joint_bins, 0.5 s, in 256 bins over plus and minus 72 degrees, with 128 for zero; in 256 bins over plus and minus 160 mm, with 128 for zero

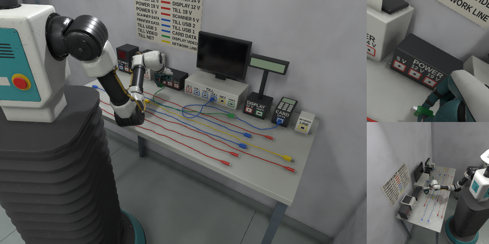R joints 12 12 100 0 -73 37, 521 -323 68, 14 15 -98, 85 -52 4, 0, tips 15 35 124, 16 55 125, 6 45 63, -10 43 56, -22 42 51. Torso joints 433. Base. Camera -674 -466 695, 81 1 -59, 3 -100 3

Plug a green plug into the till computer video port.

119 119 114 101 176 133 1 128 128 128 128 128 128 128 128 128 128 128 128 128 128 128 128 128 128 128
